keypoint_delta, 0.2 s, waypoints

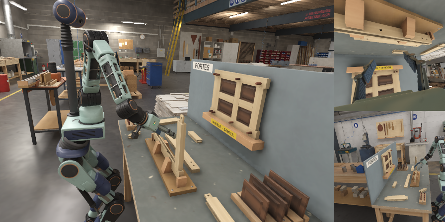R 11 393 880, 57 61 55, -75 12 65, 92. Base. Camera 564, 1 30 95, 100 -4 0

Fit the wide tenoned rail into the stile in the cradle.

R531494555484510523461521487 B500500500
